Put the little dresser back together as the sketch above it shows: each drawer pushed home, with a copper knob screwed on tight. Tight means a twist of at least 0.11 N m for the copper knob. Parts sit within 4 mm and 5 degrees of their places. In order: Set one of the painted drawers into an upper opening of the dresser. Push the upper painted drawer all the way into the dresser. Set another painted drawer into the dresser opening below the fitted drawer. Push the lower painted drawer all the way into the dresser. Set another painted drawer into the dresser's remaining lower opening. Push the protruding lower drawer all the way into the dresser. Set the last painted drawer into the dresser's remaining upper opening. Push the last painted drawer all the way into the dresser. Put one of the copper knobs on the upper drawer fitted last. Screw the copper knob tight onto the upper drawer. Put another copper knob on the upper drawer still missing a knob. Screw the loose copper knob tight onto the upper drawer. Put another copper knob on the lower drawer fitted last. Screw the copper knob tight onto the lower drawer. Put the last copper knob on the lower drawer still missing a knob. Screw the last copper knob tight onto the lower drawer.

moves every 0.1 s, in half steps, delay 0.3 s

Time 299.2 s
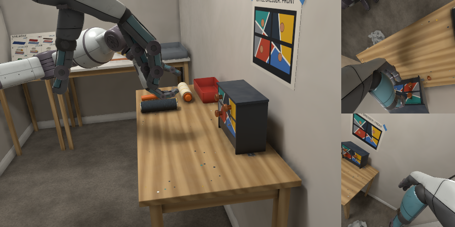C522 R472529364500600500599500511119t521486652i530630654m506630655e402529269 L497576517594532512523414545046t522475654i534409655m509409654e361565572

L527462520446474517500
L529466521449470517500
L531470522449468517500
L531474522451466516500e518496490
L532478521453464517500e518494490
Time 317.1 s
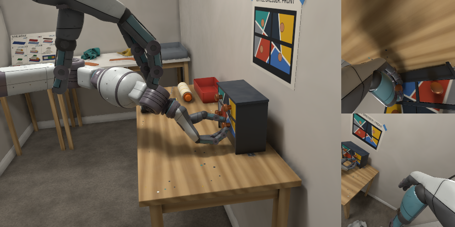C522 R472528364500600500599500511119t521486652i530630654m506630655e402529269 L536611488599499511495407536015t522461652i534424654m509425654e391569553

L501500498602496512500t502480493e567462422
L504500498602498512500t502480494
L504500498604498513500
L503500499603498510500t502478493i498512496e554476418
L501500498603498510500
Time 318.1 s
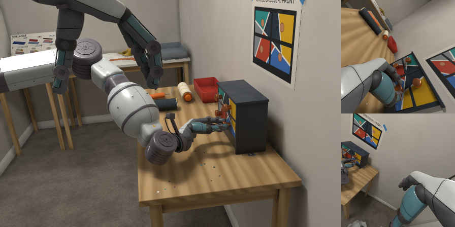C522 R472529364500600500599500511119t521486652i530630654m506630655e402529269 L536611487599500510510489401016t521461653i533424654m508426654e419551519

hold
Lt501482494i499509497m500507497
L501500498497500501500t500494498i500503499m500503499
L501500498491500499500t500501500i500499500m500499500
L501500498481500497500
L500502500449500493500t500501500i500499500m500499500
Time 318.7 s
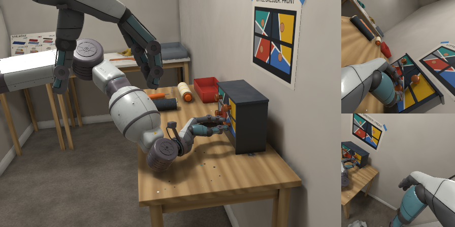C522 R472529364500600500599500511119t521486652i530630654m506630655e402529269 L536611487599500511511500401016t521461653i533424654m508426654e421551516

L500500500416500490500i500499500m500499500e466510559
L499500502395500489500t501503500i500497500m500498500
L499498502392500487500t501503500i500496500m500497500
L497500501392502487500i500498500m500497499e445526581
L499500502393504488500t500501500
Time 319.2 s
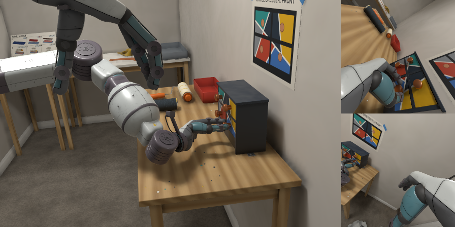C522 R472529364500600501599500511119t521486652i530630654m506630655e402529269 L536612487599499511511465407021t521464653i533422654m508423654e417553523

L499500502393504488500i500499500m500497500
L499500502393502488500
L499500502392504487500e431546565
L499502502392504487500m501499500
L498502503392504487500
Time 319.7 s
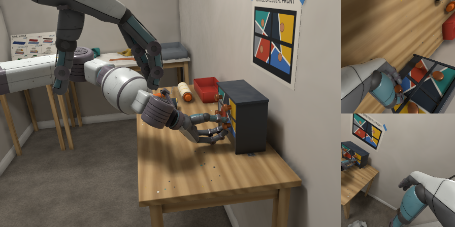C522 R472529364500600501599500511119t521486652i530630654m506630655e402529269 L536611488599499513502403476027t521467653i533419654m508419654e403561543

L496504502393504485500
L499502502393504485500
L499504502402504486500
L499504502437502490500
L498504499476502494500
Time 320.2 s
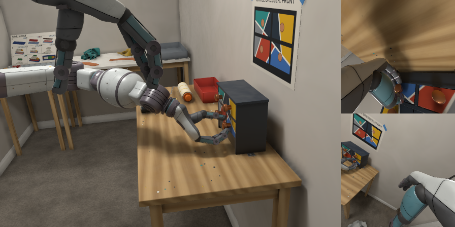C522 R472529364500600501599500511119t521486652i530630654m506630655e402529269 L536611488599500514491426567029t521467653i533418654m509417654e386576556

hold
hold
hold
hold
L500504500
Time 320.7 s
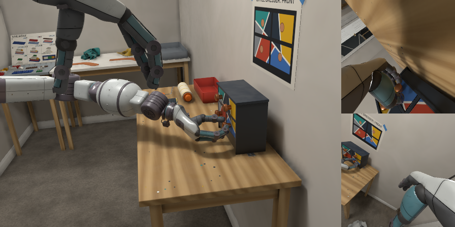C522 R472529364500600500599500511119t521486652i530630654m506630655e402529269 L536611489599500512488466593029t521467653i533418654m509417654e380587558

hold
L499502497
hold
hold
hold
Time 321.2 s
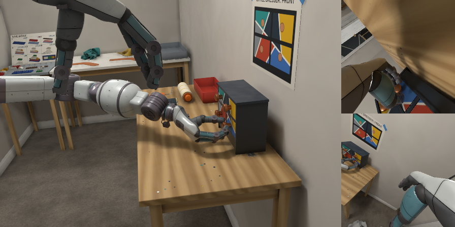C522 R472529364500600500599500511119t521486652i530630654m506630655e402529269 L535612488599499512488465593029t521467653i533418654m509417654e379587558

Lt500498500i500502500m500503500
Lt500496500i500504500m500504500
hold
Lt500497500i500504500m500504500
L500500500502500501500t500497500i500504500m500504500
L500500500506500502500i500504500m500504500
L502500501522500503500t501491498i499504499m499504499
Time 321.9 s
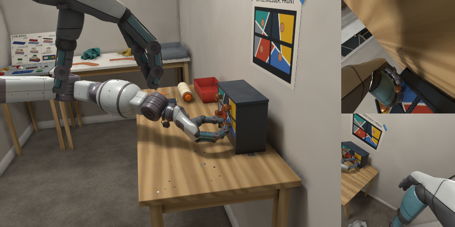C522 R472529364500600500599500511119t521486652i530630654m506630655e402529269 L535612488599500512488465593022t522463653i533421654m509421654e380587558

L502500501540500505500t502479493i499508497m499508496
L503500499568500509500t503470489i498513495m499513494
L503500499589500513500
L502500497601498513500t502471489i498514495m499514494
L504500498603498515500
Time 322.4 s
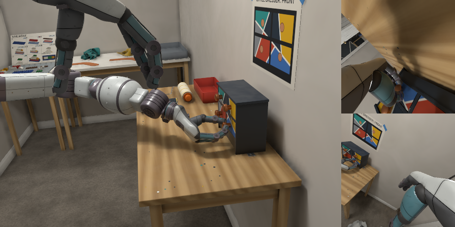C522 R472528364500600500599500511119t521486652i530630654m506630655e402529269 L536612488599499512490447584016t522460652i533424654m508424654e381583558

L504502498603498515500
L504502498603498515500m500513495e566442443
L502502497602498512500t501473490m500512495
L502502497602496512500t501474490i498512496
L504504498604496513500t501475491m500511495e569464421
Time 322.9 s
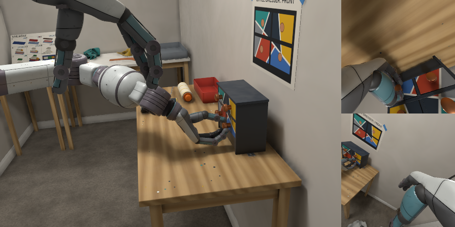C522 R472528364500600500599500511119t521486652i530630654m506630655e402529269 L536611488599499510498400510015t523460652i534425654m508424654e394567551

L504504498604496513500t501476491i498511496
L503504499602498512500t500476492m500510496e559470417
L503504499602498512500t500477492
L503504499602498512500
L504504498596496510500i498510497
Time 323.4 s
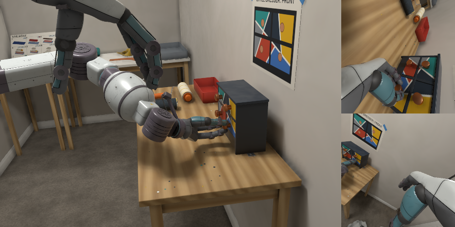C522 R472529364500600500599500511119t521486652i530630654m506630655e402529269 L536611487599499510507433426015t523460652i534425654m508424654e410556533

L504502498562496507500
L503502499525498502500
L502502501
hold
hold
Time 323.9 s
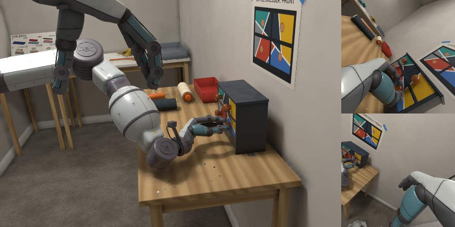C522 R472529364500600500599500511119t521486652i530630654m506630655e402529269 L536612487599500511511500401015t523460652i534425654m508424654e420551516

L503502499497500501500t499483495i498508498m500508497
L503502499496500499500t500494498i499503499m500503499
L503502499491500499500t500501500i500499500m500499500
L501502498482500498500e496496507
L501502498448500495500i500499500m500499500
L500502500414500489500t501500500i500499500m500499500
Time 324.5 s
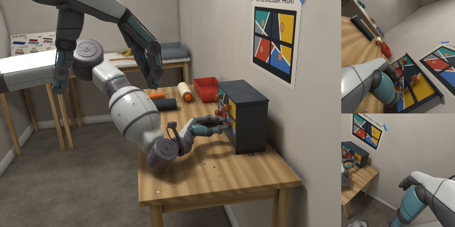C522 R472529364500600500599500511119t521486652i530630654m506630655e402529269 L536612487599500511511499401016t522461653i534424654m508424654e421551516

L499502502394500486500t500502500i500497500m500498500
L499500502392502487500t500504500i500496500m500497500e449522581
L499498502392504487500
L499498502393504488500t501502500
L499498502393502488500t500501500m500499500e431534579
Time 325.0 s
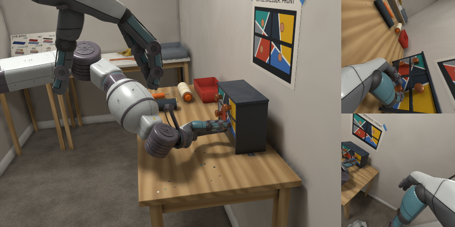C522 R472529364500600501599500511119t521486652i530630654m506630655e402529269 L536612487599499512510448415021t522463653i534422654m508421654e415555526

L499500502391504488500i500499500m500499500
L499500502392504487500m501499500
L499502502392504487500m501499500
L500502500392504487500t499500500e434556550
L499502502393504485500
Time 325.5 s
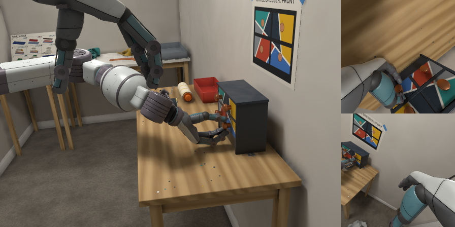C522 R472528364500600501599500511119t521486652i530630654m506630655e402529269 L536611488599499513500400496027t522466653i534418654m508418654e399563546

L497502501393504485500
L498504503400502485500
L498502503436502489500
hold
hold
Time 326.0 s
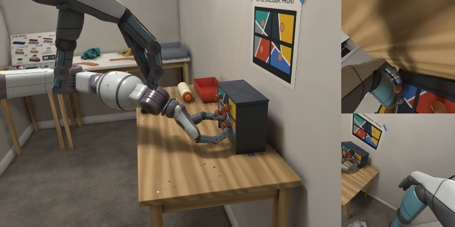C522 R472529364500600501599500511119t521486652i530630654m506630655e402529269 L536611488599501513490440580028t522466653i534418654m509418654e383580557

hold
hold
L502502501i500501500m500502500
Lt500496500i500505500m500505500
L501500498
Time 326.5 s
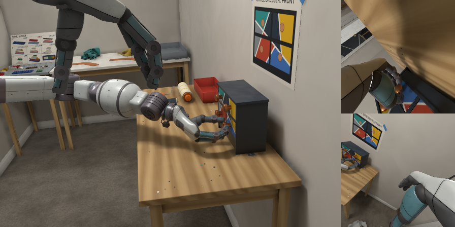C522 R472529364500600500599500511119t521486652i530630654m506630655e402529269 L535611488599500512488465593028t521467653i534418654m509418654e379587558

L499500497i500505500m500505500
L498500499502500501500t500497500i500504500m500499500
L500500500506500502500t500496499i499502499m500502499
L502500501522500503500t501484495i498507497m499508496
L501500498540500505500t503473490i497513495m499514494
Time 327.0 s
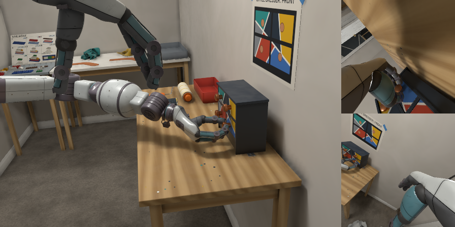C522 R472529364500600500599500511119t521486652i530630654m506630655e402529269 L536612488599499512488465593021t522464653i534422655m509422655e380587558

L501500498568500509500t503471489i498514495m499514494
L501500498589500513500i498515495
L502500497600500515500
L502500497603498515500t502473490
L503500499604498513500
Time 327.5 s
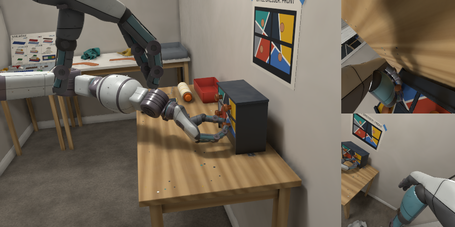C522 R472528364500600500599500511119t521486652i530630654m506630655e402529269 L536612488599499512490440579016t522460652i533424654m509424653e383579558

L501502498603498515500
L501502498601496513500
L502502497602496512500e571456424
L502502497604498513500
L502502497604498513500
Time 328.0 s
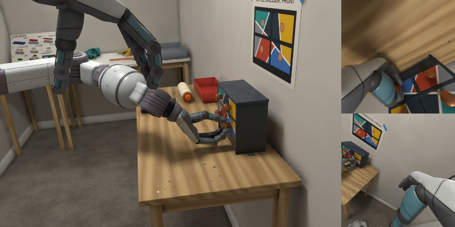C522 R472529364500600500599500511119t521486652i530630654m506630655e402529269 L536611488599499510499400500015t522460652i534425654m509424653e398563548

L501502498602496512500e559474417
L501504498602496512500
L501504498602498512500
L501502498596498510500t501473490i498513496e542488425
L501502498562498507500
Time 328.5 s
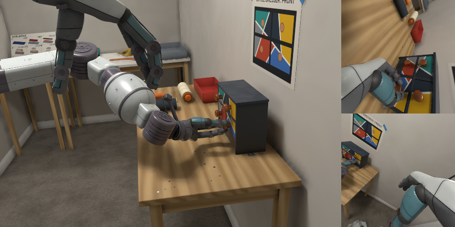C522 R472529364500600500599500511119t521486652i530630654m506630655e402529269 L536611487599500510508439421015t522460652i534425654m509424653e413554529

L501502498525498502500
hold
L502502501t500477492i498511496m499511496
Lt500485495i498507497m500507497
Lt500495499i499503499m500503499
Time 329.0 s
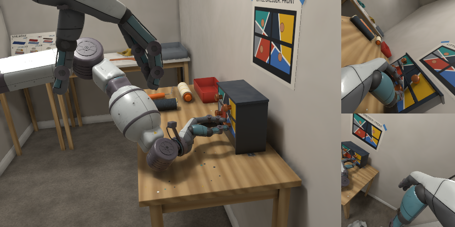C522 R472529364500600500599500511119t521486652i530630654m506630655e402529270 L536612487599500511511500401015t522460652i534425654m509424654e421550516

L502502501497500501500t501500500i500500501m501500500
L500502500491500499500t500501500i500499500
L500502500482500498500i500499500m500499500
L500502500449500493500m500499500
L500500500414500489500t500502500i500497500m499497500e465508561
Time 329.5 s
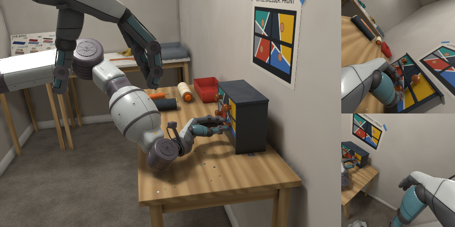C522 R472529364500600500599500511119t521486652i530630654m506630655e402529269 L536612487599500511511499401018t522462653i534424655m509423654e421551516

L499498502395500489500t500503500i500497500m500497500
L497496501393502488500
L497500501393502488500i500498500m500498500
L499500502392502487500i500498500e435530584
L501500503392502487500m500498500
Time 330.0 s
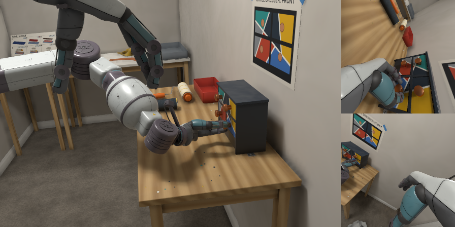C522 R472528364500600501599500511119t521486652i530630654m506630655e402529269 L536612487599499512509439421025t522465652i534420654m509420654e415553526

L499500502392504487500t500501501
L499498502393504488500
L498500503393504488500e429550561
L499500502393504485500
L499502502393504485500
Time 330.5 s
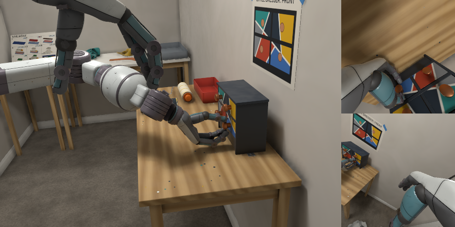C522 R472529364500600501599500511119t521486652i530630654m506630655e402529269 L536612488599499513499400506028t522466653i534418654m509417654e399563546

L499504502393504485500
L499502502400502485500
L498502503436502489500
hold
hold
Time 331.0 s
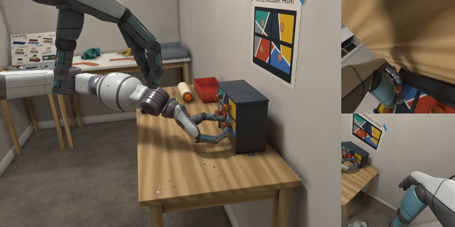C522 R472529364500600501599500511119t521486652i530630654m506630655e402529269 L536611488599501513489448585029t522467653i534418654m509417654e383579557

L499502497
hold
hold
Lt500496500i500503500m500503500
Lt500494500i500505500m500504500
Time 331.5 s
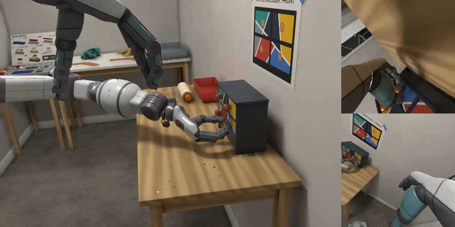C522 R472529364500600500599500511119t521486652i530630654m506630655e402529269 L535611488599500512488465593029t522467653i534418654m509417654e380586558

L499500497m500504500
Lt499495500i500505500m500504500
Lt499500500m500504500
L500500500504500501500t500494498i499502499m500502499
L502500501522500503500t502482494i498507497m500506497
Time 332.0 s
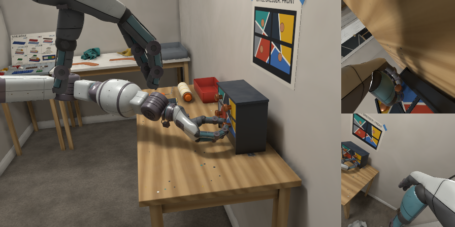C522 R472529364500600500599500511119t521486652i530630654m506630655e402529269 L535612488599500512488465593020t522462654i534422655m509421654e380586558

L502500501542500506500t503471490i498511496m499510495
L501500498568500509500i498512496m499511495
L502500497589500513500t503471489i498514496m499513495
L504500498601500513500i498514495
L504502498603498515500t502473490m500512495
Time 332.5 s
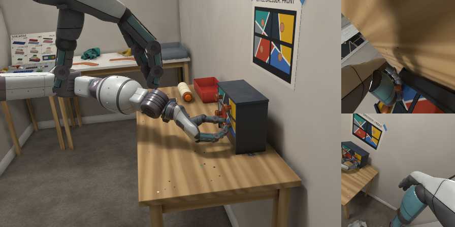C522 R472528364500600500599500511119t521486652i530630654m506630655e402529269 L536612488599499512489446584016t522459653i534424654m508423654e381582558

L504502498603498515500t502474490i498512495m500511495
L504502498603498515500t502475491i498511497m500510496e571442439
L504504498603498515500t502477492i498510497
L504504498602496512500t501477492m500509496
L504504498602496512500t501478492e565462423
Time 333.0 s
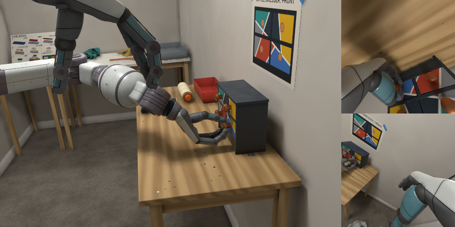C522 R472528364500600500599500511119t521486652i530630654m506630655e402529269 L536611488599499510498401510015t522459653i534424654m508423654e394566551

L503504499604496513500i498510497
L503504499604496513500t501479493i498509497m500508497
L503506499602498512500e556480415
L503506499602498512500
L503504499596498510500e539494430
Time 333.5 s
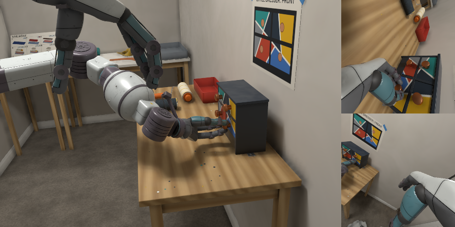C522 R472528364500600500599500511119t521486652i530630654m506630655e402529269 L536611487599500510507433427015t522459653i534424654m509423654e410554533

L503504499562498507500
L503502499525498502500e508508484
hold
hold
hold
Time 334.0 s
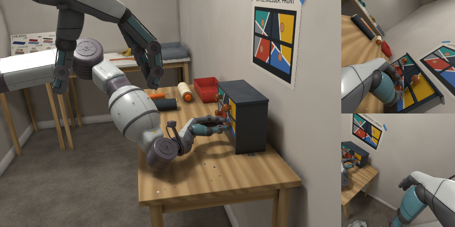C522 R472529364500600500599500511119t521486652i530630654m506630655e402529269 L536612487599500510510500401016t523459653i534424654m509423654e420551516

Lt500484495i499508498m500507497
L502502501496500499500t500495498i500503499m500502499
L502502501491500499500t500501500i500499500m500499500
L502502501481500497500
L500502500448500495500i500498500m500499500
L500502500414500492500t501500500m500499500
